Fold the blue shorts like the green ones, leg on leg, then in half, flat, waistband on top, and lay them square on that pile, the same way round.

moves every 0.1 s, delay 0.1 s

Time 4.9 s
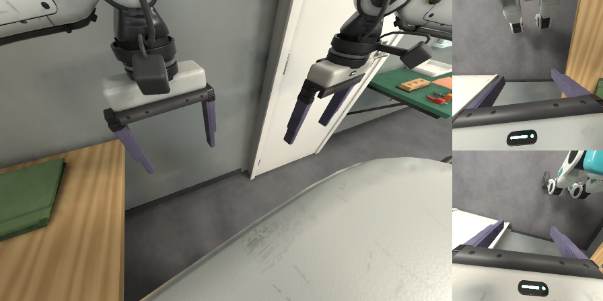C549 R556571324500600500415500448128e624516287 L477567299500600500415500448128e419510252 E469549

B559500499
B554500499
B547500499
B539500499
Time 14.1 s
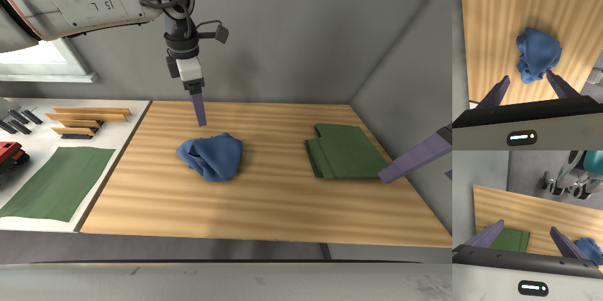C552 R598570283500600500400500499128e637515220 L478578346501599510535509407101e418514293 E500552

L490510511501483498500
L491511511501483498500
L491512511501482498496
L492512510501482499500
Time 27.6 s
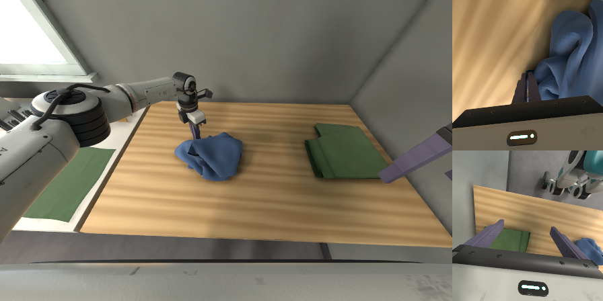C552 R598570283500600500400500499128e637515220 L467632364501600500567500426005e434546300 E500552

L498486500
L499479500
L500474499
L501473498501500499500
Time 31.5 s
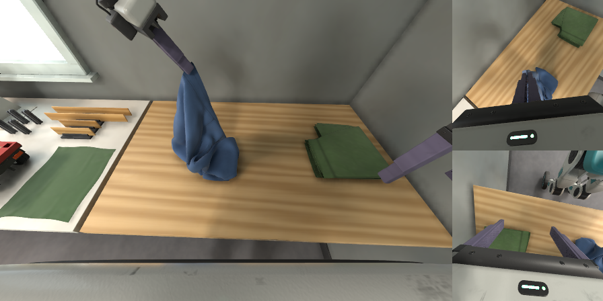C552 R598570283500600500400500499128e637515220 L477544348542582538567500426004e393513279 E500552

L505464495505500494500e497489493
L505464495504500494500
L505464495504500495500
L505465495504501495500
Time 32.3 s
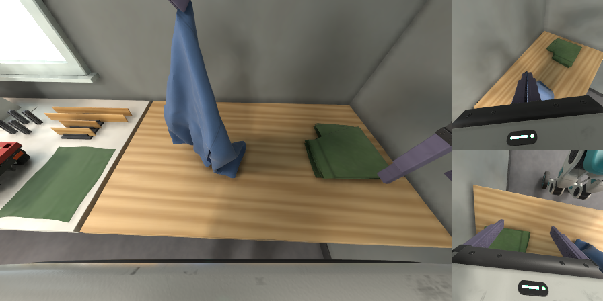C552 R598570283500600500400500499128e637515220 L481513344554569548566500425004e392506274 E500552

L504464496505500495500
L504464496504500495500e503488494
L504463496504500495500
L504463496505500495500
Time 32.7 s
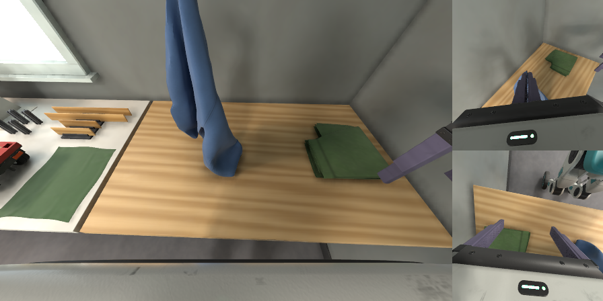C552 R598570283500600500400500499128e637515220 L483497342559561552566500425004e393501273 E500552

L504464496505500495500
L503464497504500495500
L503463497504500495500
L503463497505500495500
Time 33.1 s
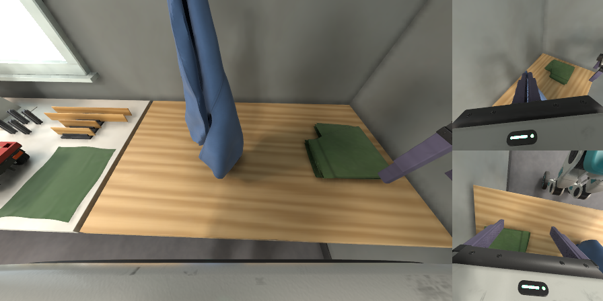C552 R598570283500600500400500499128e637515220 L485481341563554556566500425004e396496272 E500552

L503464496505500495500
L503463497504500495500
L503463497504499495500
L503465497505500495500
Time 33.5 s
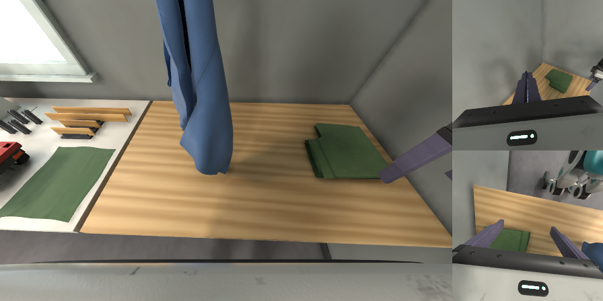C552 R598570283500600500400500499128e637515220 L486465340567546559566499425004e400491271 E500552

L502469498504500496500
L502475499503500497500
L502481499503500497500
L500490499
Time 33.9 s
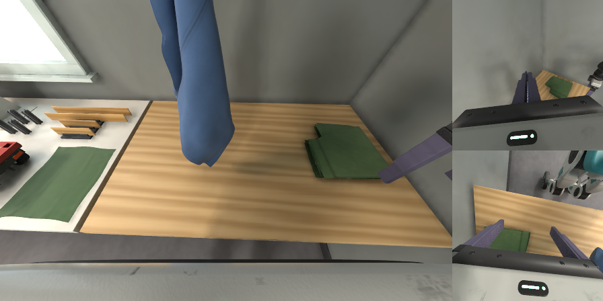C552 R598570283500600500400500499128e637515220 L487453339569539561566500425004e405487270 E500552

hold
L500499500
hold
hold
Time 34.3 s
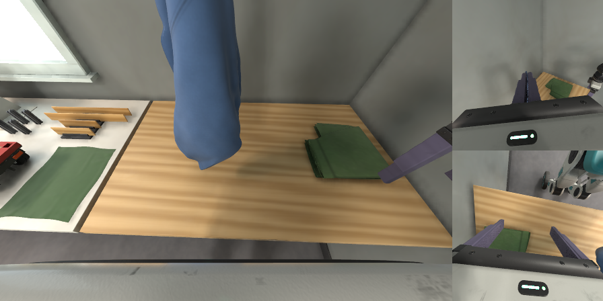C552 R598570283500600500400500499128e637515220 L487451339569538561566500425003e405486270 E500552

E501496
E507478
E515449
E524421
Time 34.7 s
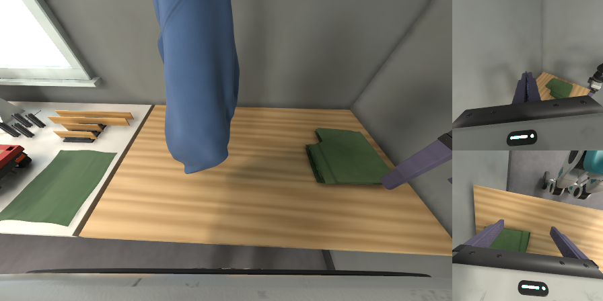C549 R599571281500600500400500501128e636516217 L489452338570538560565500424003e406487271 E501549

E527408
E524417
E516446
hold
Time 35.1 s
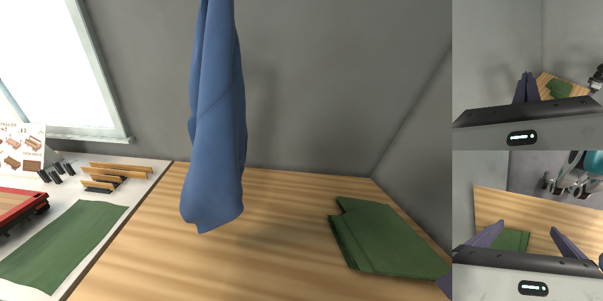C528 R604580267500600500401500512128e634525200 L501461336576538552556500417003e411496279 E507528

hold
hold
hold
hold
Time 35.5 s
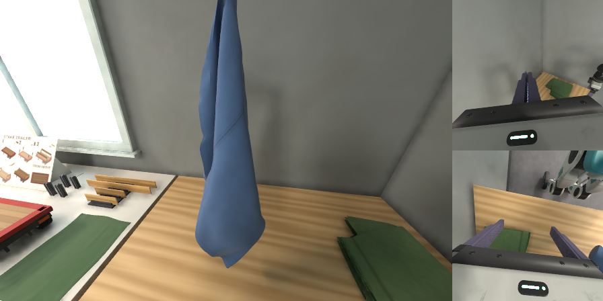C525 R605582265500600500401500514128e634526197 L503462336577538551555500416003e412498280 E508525

hold
hold
hold
hold
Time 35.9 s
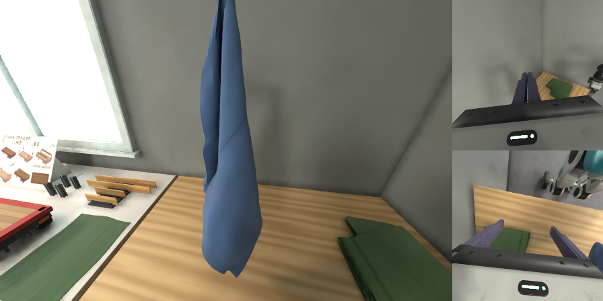C525 R605582265500600500401500514128e634526197 L503462336577538551555500416003e412498280 E508525

hold
hold
hold
hold
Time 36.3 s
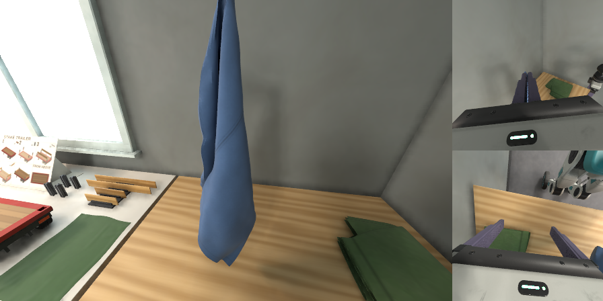C525 R605582265500600500401500514128e634526197 L503462336577538551555500416003e412498280 E508525

hold
hold
hold
hold
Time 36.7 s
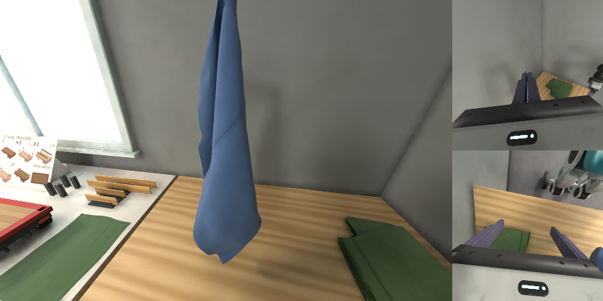C525 R605582265500600500401500514128e634526197 L503462336577538551555500416003e412498280 E508525

hold
hold
hold
hold
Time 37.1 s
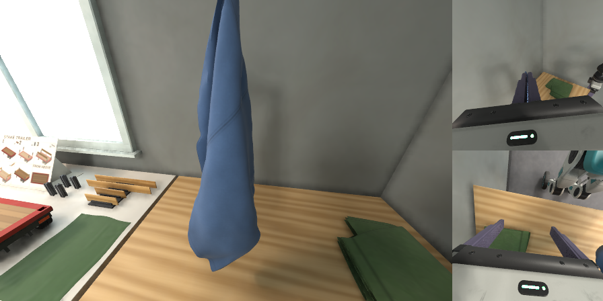C525 R605582265500600500401500514128e634526197 L503462336577538551555500416003e412498280 E508525

hold
hold
hold
hold
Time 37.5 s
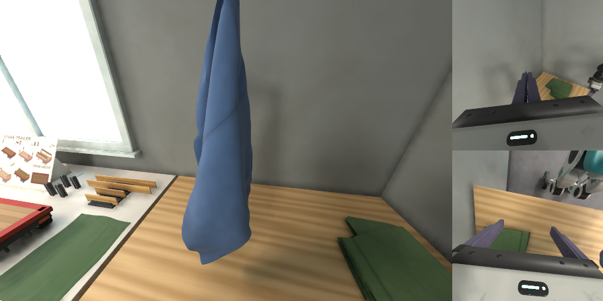C525 R605582265500600500401500514128e634526197 L503462336577538551555500416003e412498280 E508525

hold
hold
hold
hold
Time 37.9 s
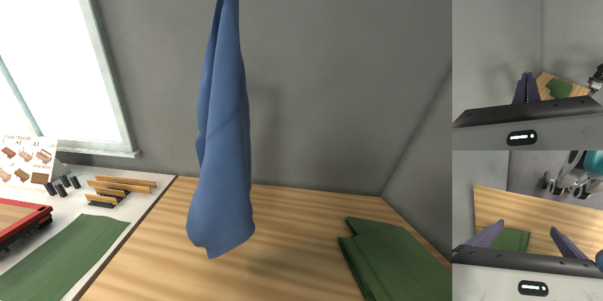C525 R605582265500600500401500514128e634526197 L503462336577538551555500416003e412498280 E508525

hold
hold
hold
hold
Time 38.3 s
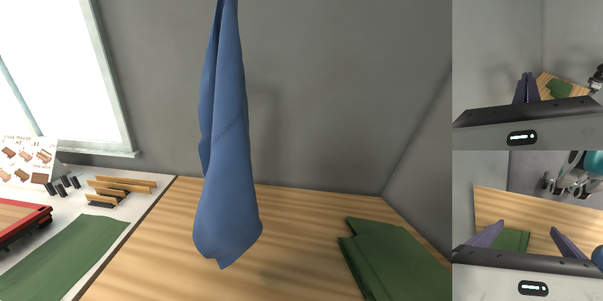C525 R605582265500600500401500514128e634526197 L503462336577538551555500416003e412498280 E508525

hold
hold
hold
hold
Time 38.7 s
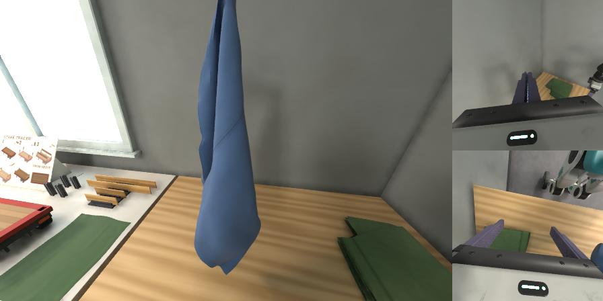C525 R605582265500600500401500514128e634526197 L503462336577538551555500416003e412498280 E508525

hold
hold
hold
hold
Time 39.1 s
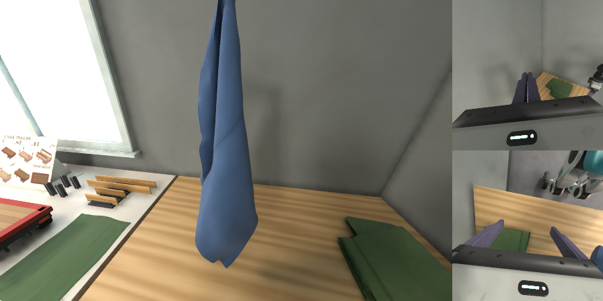C525 R605582265500600500401500514128e634526197 L503462336577538551555500416003e412498280 E508525

hold
hold
hold
hold
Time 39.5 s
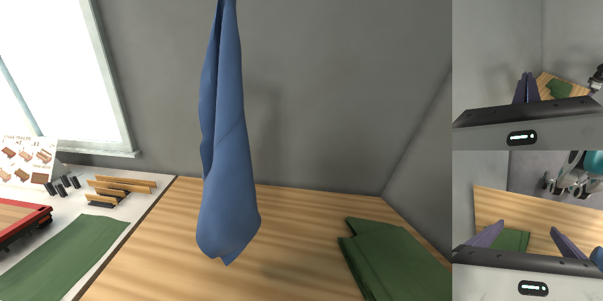C525 R605582265500600500401500514128e634526197 L503462336577538551555500416003e412498280 E508525

hold
hold
hold
hold
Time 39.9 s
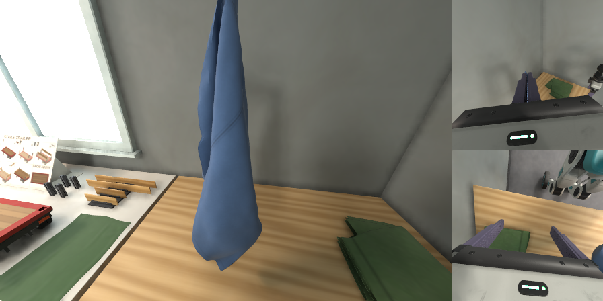C525 R605582265500600500401500514128e634526197 L503462336577538551555500416003e412498280 E508525

hold
hold
hold
hold
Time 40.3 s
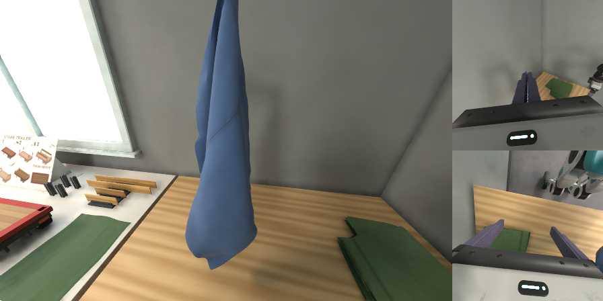C525 R605582265500600500401500514128e634526197 L503462336577538551555500416003e412498280 E508525

hold
hold
hold
hold
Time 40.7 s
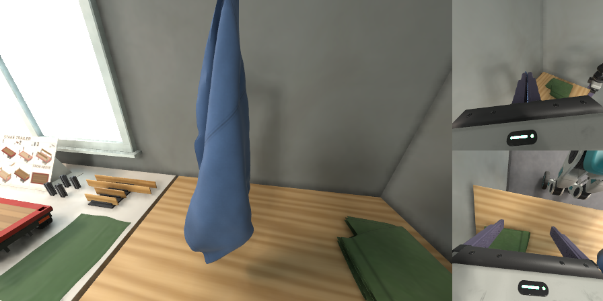C525 R605582265500600500401500514128e634526197 L503462336577538551555500416003e412498280 E508525

hold
hold
hold
hold
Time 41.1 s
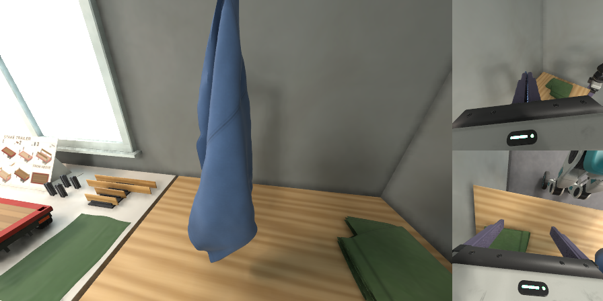C525 R605582265500600500401500514128e634526197 L503462336577538551555500416003e412498280 E508525

hold
hold
hold
hold
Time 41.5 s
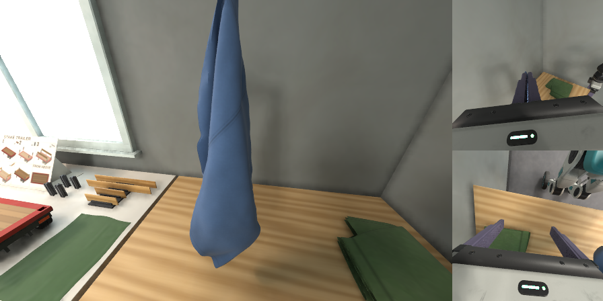C525 R605582265500600500401500514128e634526197 L503462336577538551555500416003e412498280 E508525

hold
hold
hold
hold
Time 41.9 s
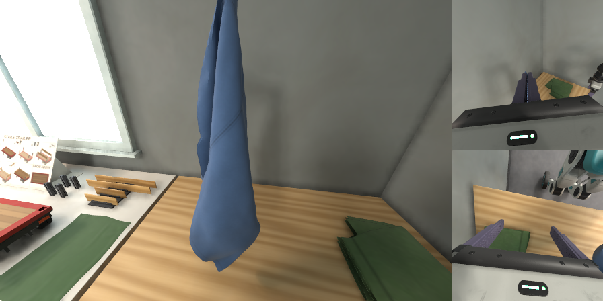C525 R605582265500600500401500514128e634526197 L503462336577538551555500416003e412498280 E508525

hold
hold
hold
hold
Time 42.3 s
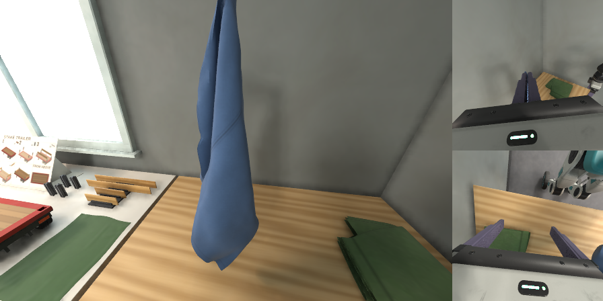C525 R605582265500600500401500514128e634526197 L503462336577538551555500416003e412498280 E508525

hold
hold
hold
hold
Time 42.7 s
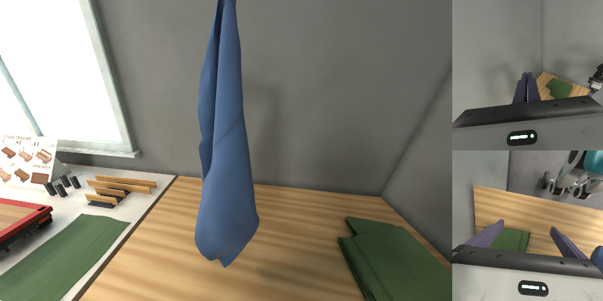C525 R605582265500600500401500514128e634526197 L503462336577538551555500416003e412498280 E508525

L501499498500501500500
L501500495500504500500
L502500493500506500500
L503500492500507500500
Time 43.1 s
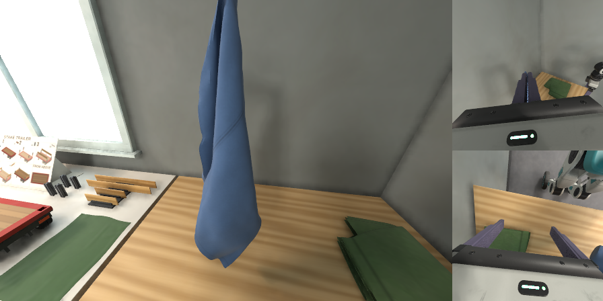C525 R605582265500600500401500514128e634527197 L503463335579538548552500414003e412498281 E508525

L504501490500509501500
L504501489500510501500
L504501489500510500500
L504502489500510501500
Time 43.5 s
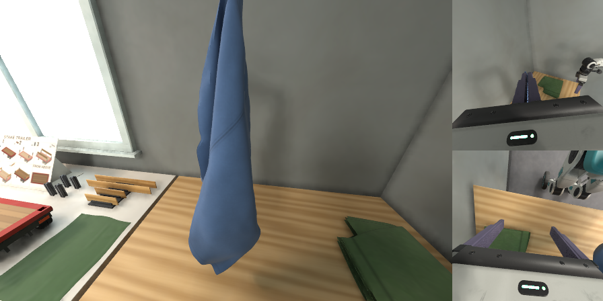C525 R605582265500600500401500514128e634526197 L505463331585539537539501408003e413499282 E508525

L504502490500510501500
L504502489500509501500
L504503489500509500500
L503503488500510500500
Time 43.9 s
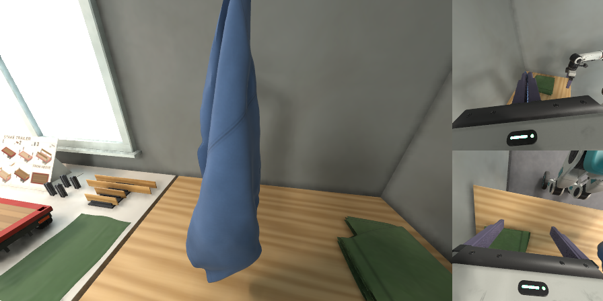C525 R605582265500600500401500514128e634526197 L507464326588540524526501403003e415500284 E508525

L503503489499510501500
L504503489499510501500
L504504489500510501500
L503504489500509501500
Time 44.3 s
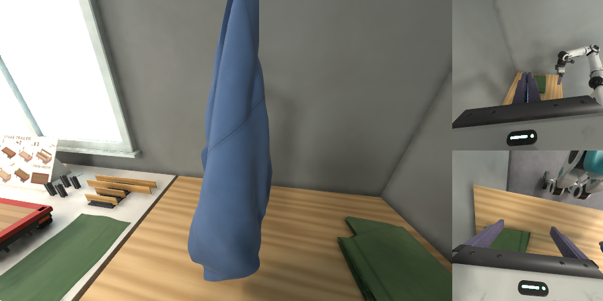C525 R605582265500600500401500514128e634527197 L508466321590542510511500401003e418501286 E508525

L503504489500509500500
L504504489500510500500
L504505489500510501500
L503505489500510501500
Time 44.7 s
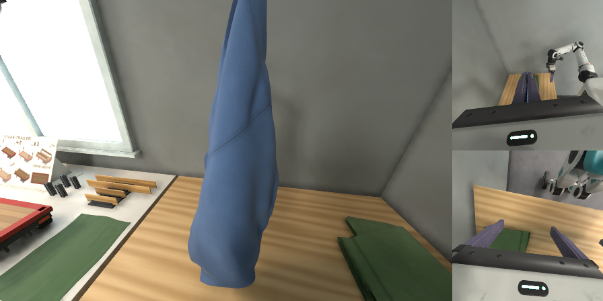C525 R605582265500600500401500514128e634526197 L510468316591542497496501400003e421503288 E508525

L503505488500510501500
L503505489499509501500
L503506489500509501500
L503508489501510502500
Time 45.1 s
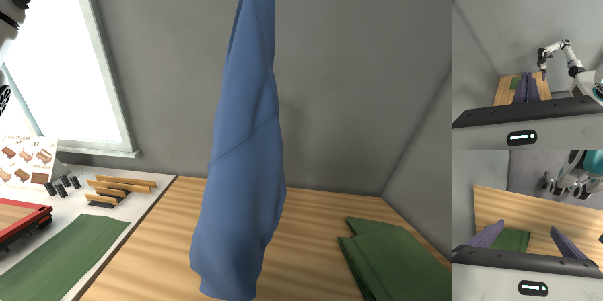C525 R605582265500600500401500514128e634527197 L511471311588544483482500402003e425503290 E508525

L503510489500510502500
L503512489500509502500
L502514489501509502500
L502515489501509502495
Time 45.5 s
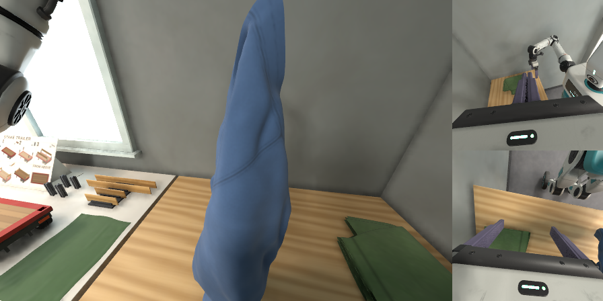C525 R605582265500600500401500514128e634527197 L513475307584547471467500405002e428505292 E508525

L503516490501509502500
L503514492500508502500
L502508495500505501500
hold
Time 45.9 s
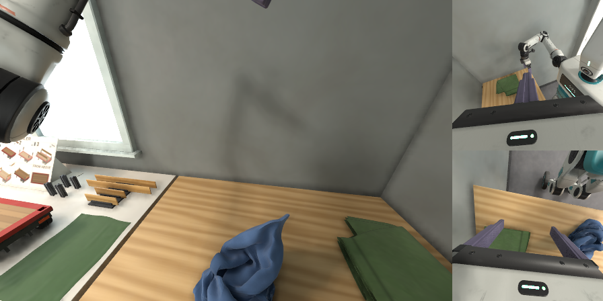C525 R605582265500600500401500514128e634527197 L514482303578549462456500410000e430508294 E508525

hold
L500500500
hold
hold
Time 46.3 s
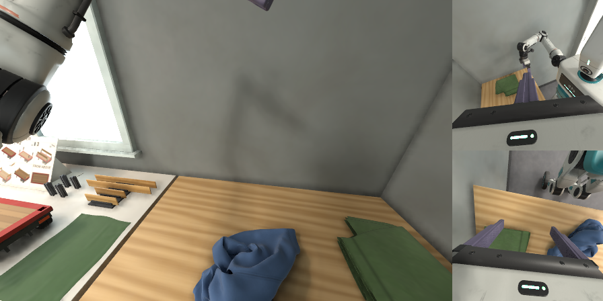C525 R605582265500600500401500514128e634527197 L514482302578549461455500410000e431508294 E508525

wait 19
E496514
E489542
E480573
E475594
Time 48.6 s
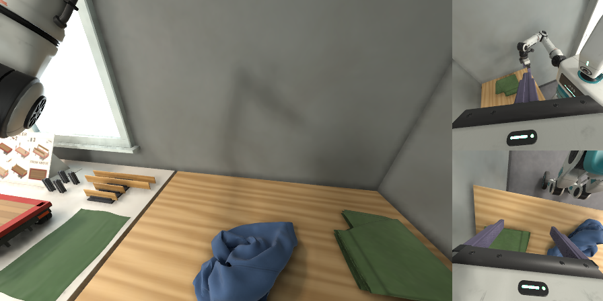C528 R604580267500600500401500512128e634525199 L513480303579549463457500410000e430507293 E507528

E474596
E480577
hold
hold
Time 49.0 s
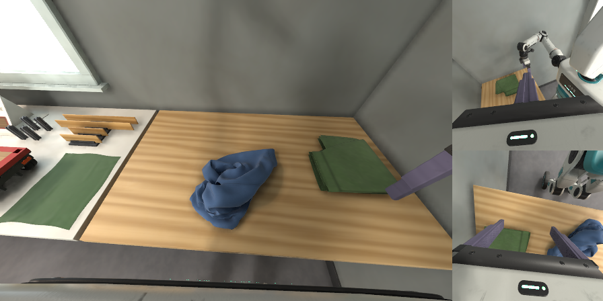C551 R599571281500600500400500501128e636516217 L504471306582549471467500406000e423497288 E501551

hold
hold
hold
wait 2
B500500498
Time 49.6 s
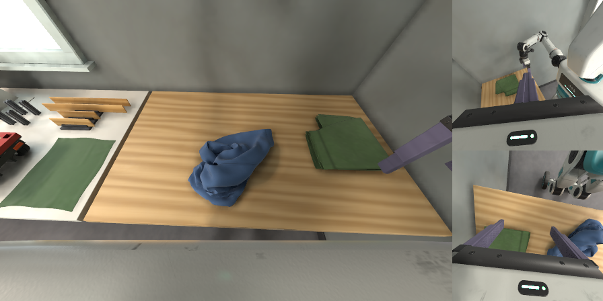C555 R598569284500600500400500500128e637514220 L503469307583549473469500405000e422496288 E500555

B500500489
B500500475
B500500460
R501500499 B500500447
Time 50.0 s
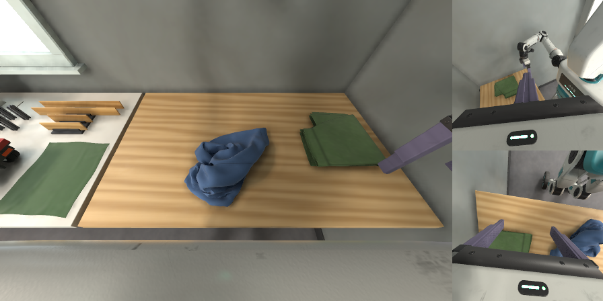C555 R598569284500600500400500500128e637514222 L503469307583549473469500405000e421496286 E500555

R501500499 L502500500 B500500438
B500500432
B500500430
B500500430
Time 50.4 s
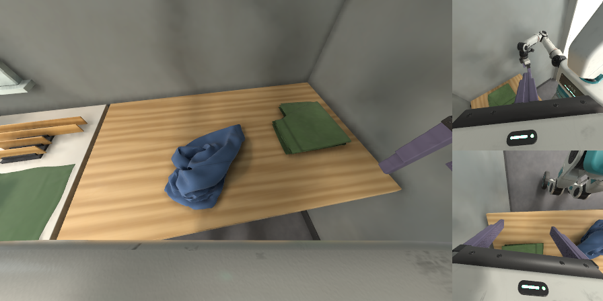C555 R598569283500600500400500500128e636514223 L503469307583549473469500405000e420496285 E500555

B500500434
B500500441
B500500451
L499500500 B500500463
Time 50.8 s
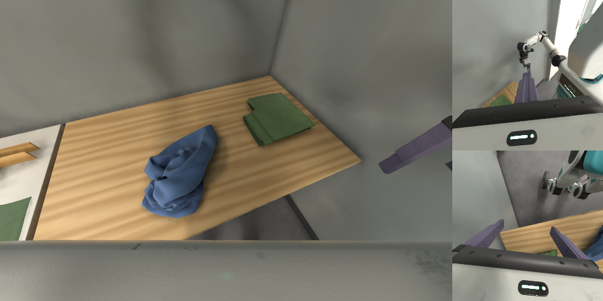C555 R598569283500600500400500500128e636514222 L503469307583549473469500405000e420496286 E500555

B500500477
L498500500
R499500501
hold
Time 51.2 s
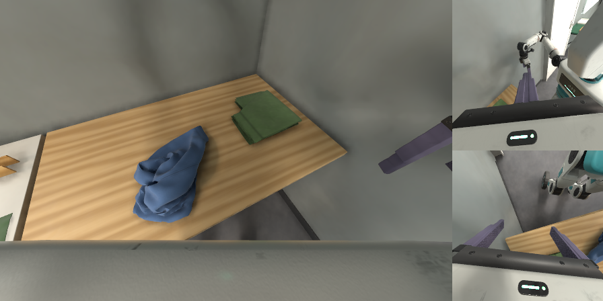C555 R598569283500600500400500500128e636514220 L503469307583549473469500405000e422496288 E500555

hold
hold
L498508506500498502510
L494517514500496504511
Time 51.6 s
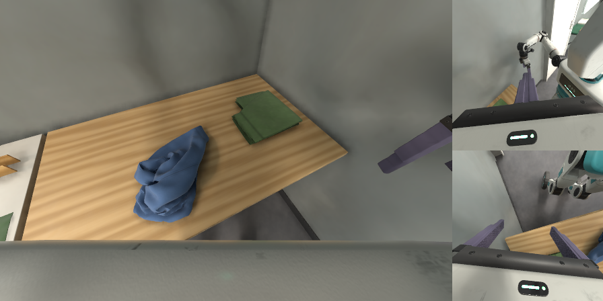C555 R598569284500600500400500500128e636514220 L503470308583549473469500405000e421496288 E500555

L491526521500494505500
L490533525500492507520
L488539528500491508500
L487542529500490509509
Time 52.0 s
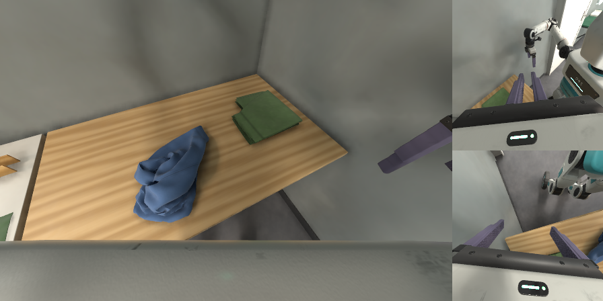C555 R598569284500600500400500500128e637514220 L499482317580557482479498402020e418500289 E500555

L487543530500490510500
L487543529500490510509
L488544527501490509500
L488544526501489509508
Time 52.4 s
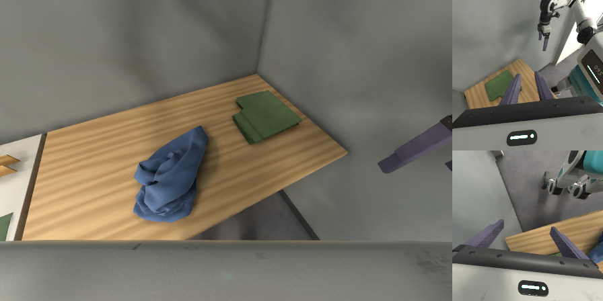C555 R598569284500600500400500500128e637514220 L493502330573568493495496400038e412506289 E500555

L488544524500490509500
L489544523500490509509
L489545523500490510500
L489545521501490510509
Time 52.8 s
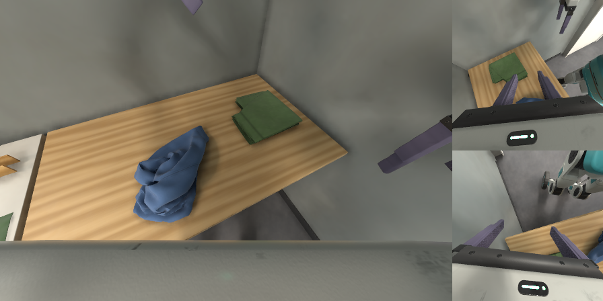C555 R598569284500600500400500500128e637514220 L488521341563577504511496401055e408512290 E500555

L489545520501490509500
L489544519500490509509e494509499
L490545517500490509500e496507500
L491546516500490509507
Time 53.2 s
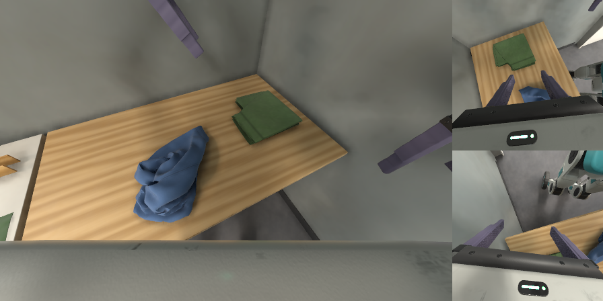C555 R598569284500600500400500500128e637514220 L483542350550585513526499404073e405517290 E500555

L491546514500490509500
L491546513499491510500
L491546511497494510500
L491547509495496511500
